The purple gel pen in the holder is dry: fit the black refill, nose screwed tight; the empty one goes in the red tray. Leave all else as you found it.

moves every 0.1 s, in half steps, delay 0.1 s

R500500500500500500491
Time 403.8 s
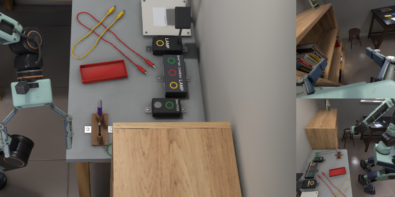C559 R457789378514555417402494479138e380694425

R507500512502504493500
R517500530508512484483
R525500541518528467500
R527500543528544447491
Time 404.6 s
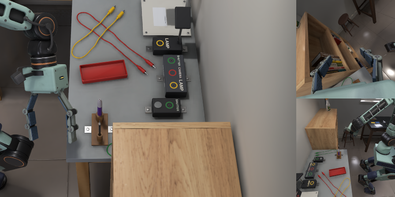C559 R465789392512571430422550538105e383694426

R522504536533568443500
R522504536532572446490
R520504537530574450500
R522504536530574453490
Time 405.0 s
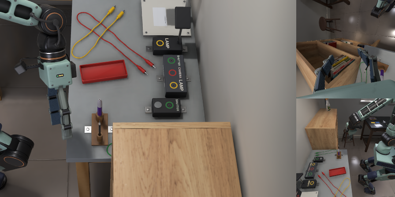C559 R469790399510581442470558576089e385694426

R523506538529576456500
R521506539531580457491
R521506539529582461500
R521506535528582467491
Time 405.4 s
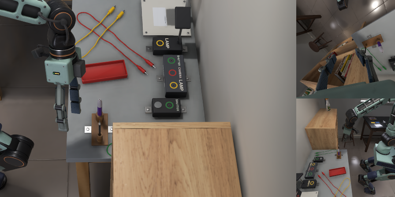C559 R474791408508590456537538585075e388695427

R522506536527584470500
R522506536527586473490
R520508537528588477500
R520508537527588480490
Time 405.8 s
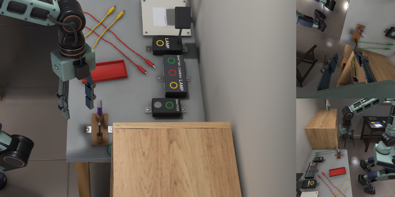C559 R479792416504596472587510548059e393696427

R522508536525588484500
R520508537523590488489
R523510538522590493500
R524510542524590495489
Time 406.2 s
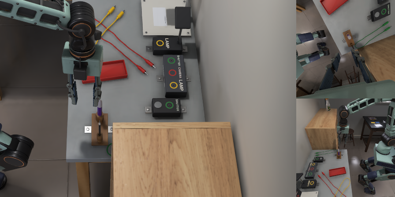C559 R483794424501599488598496482042e398697427

R524512542518570497500
R521510539510544500500
R516506528506522501500
R506502511
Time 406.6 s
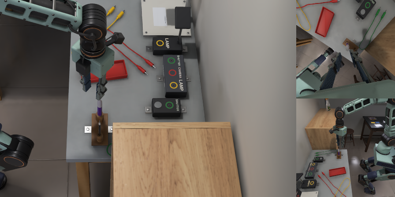C559 R488796433499600499581500441035e405699429

R501500502
hold
R500500500500500500497
R503510498
R509524496500500500494
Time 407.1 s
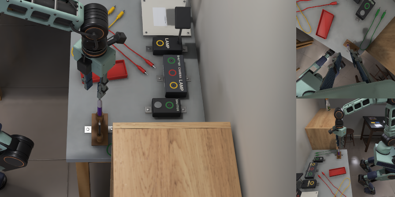C559 R489796433500600500579500439035e406700429

R514540495
R516548495
R512546496500498500497
R508540497499498498495
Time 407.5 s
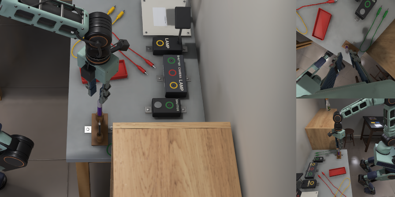C559 R491804432499600500579500439029e410702429

R503532500500500497500
R500528500
R500520500500500500500
R500508500
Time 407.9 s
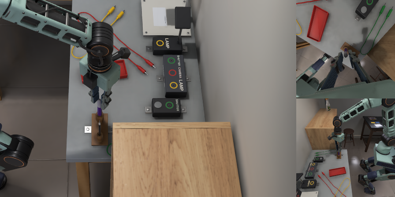C559 R492812432500600500580500440024e414703430

hold
R500500500500500500476
R500500500
hold
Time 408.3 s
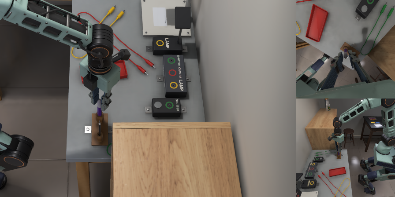C559 R492813432500600500580500440023e414703430

hold
hold
hold
hold
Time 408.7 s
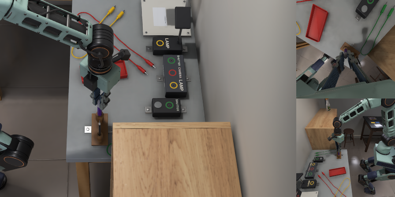C559 R492813432500600500580500440014e414703430

hold
R500500500500466500500
R500500500500430500500
R500500500500408500500
R500500500500396500500
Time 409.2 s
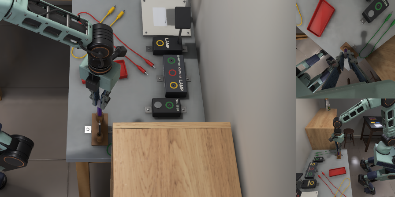C559 R492813432500600500596500471014e414703428

R500500500500392500500
R502500499503390500500
R502500499503390500500
R502500499500390500500
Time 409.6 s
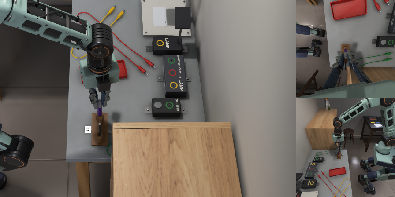C559 R492813432500600500591500541014e414703425

R501500502499390498500
R501500502502390499500
R502500499502390499500
R503500500502390499500
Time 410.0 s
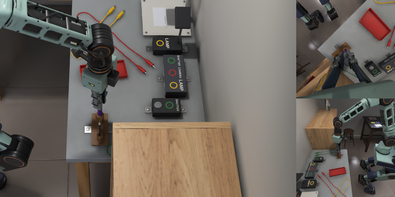C559 R492813432500600500531500595014e415704422

R501500502502390499500
R501500502502388499500
R501500502502390499500
R501500502500390500500
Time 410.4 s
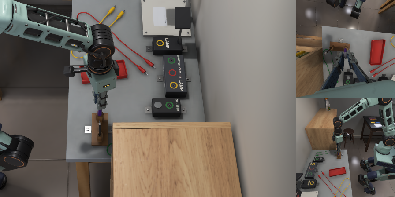C559 R492813432500600500450500587014e415704417

R501500502500390500500
R501500502502390499500
R501500502502392499500
R500500503502390499500
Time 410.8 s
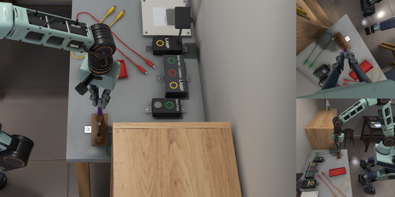C559 R492813432500600500402500522014e416705413

R500498503502388499500
R500498500502390499500
R501498502502392499500
R501500502502398499500
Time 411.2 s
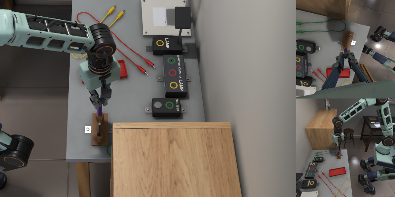C559 R492813432500600500418500442014e416706408

R501500502502416499500
R500500500502444499511
R500500500502470499500
R500500500500490500500
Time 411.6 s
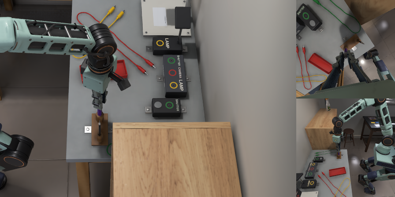C559 R492813432500600500467500406015e417708403

hold
hold
hold
hold
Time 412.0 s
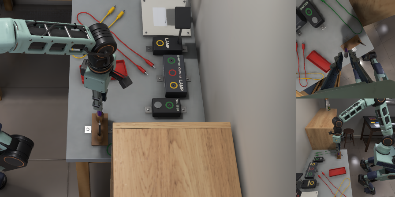C559 R492813432500600500471500404025e418708403

R500500500500536500500
R500500500500572500500
R498500501500592500500
R499500498500604500500
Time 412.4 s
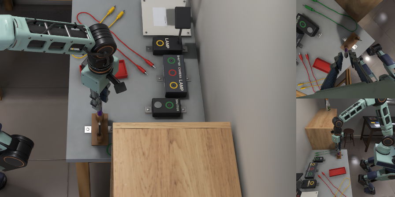C559 R492813432500600500439500421025e417707405

R500500500500608500500
R500500500498610501500
R500502500498610501500
R500500500500610500500
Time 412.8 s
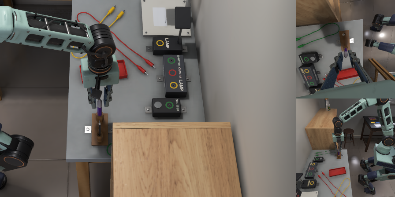C559 R492813432500600500401500490025e416705411

R499500498500612500500
R500500500500610500500
R500500500500608500500
R500500500500608500500
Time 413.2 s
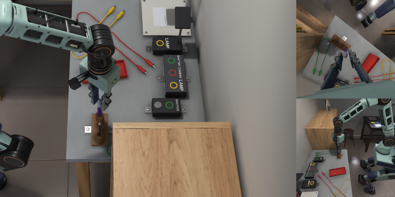C559 R492813432500600500426500567025e415704416

R500502500498610501500
R500502500498610501500
R500500500500610500500
R500500500500610500500
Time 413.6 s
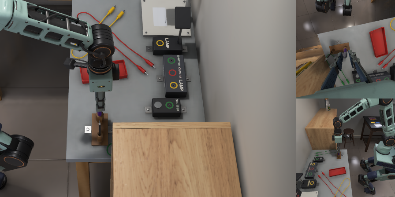C559 R492813432500600500500500600025e415704421

R499500498500610500500
R500500500500608500500
R500500500500608500500
R502500499500610500500
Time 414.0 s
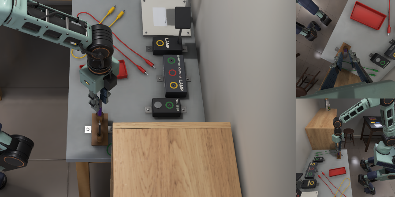C559 R492813432500600500574500568025e414703424

R500500500500610500500
R500500500498608501500
R500500500498608501500
R500502500500602500500
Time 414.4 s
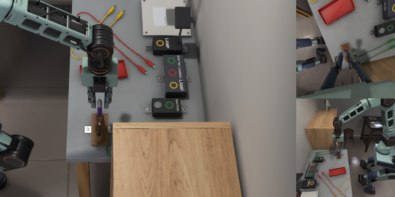C559 R492813432500600500600500491025e414703428

R499502498500580500500e498500504
R499500498500556500500
R500500500500532500500
hold
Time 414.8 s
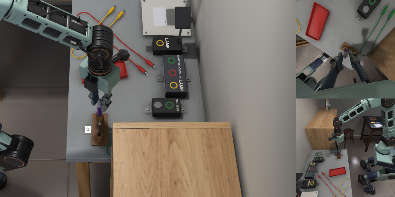C559 R492813432500600500581500441025e414704430

R500500500
R500500497500498500476
R500500500
hold
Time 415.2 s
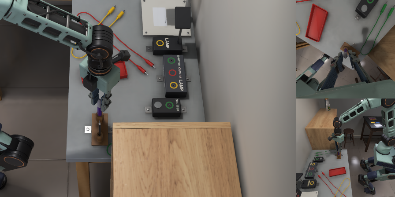C559 R492813432500600500580500440021e414704430

hold
hold
hold
R500500500500494500500
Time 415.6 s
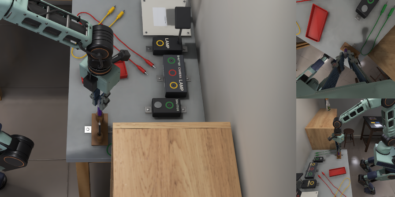C559 R492813432500600500580500440014e414704430

R500500500500466500500
R500500500500434500500
R500500500500408500500
R500500500500396500500
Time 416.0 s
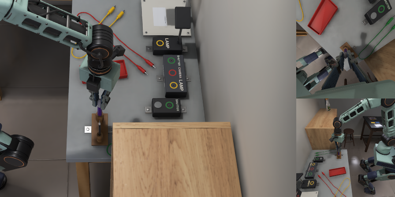C559 R492813432500600500596500470014e414704429

R500500500500390500500
R500500500500390500500
R500500500500392500500
R500500500500388500500
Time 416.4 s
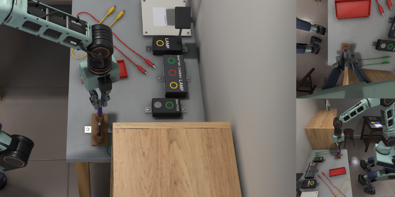C559 R492813432500600500587500549014e414703426

R500500500500388500500
R500500500501390502500
R500500500501390502500
R500500500502390499500
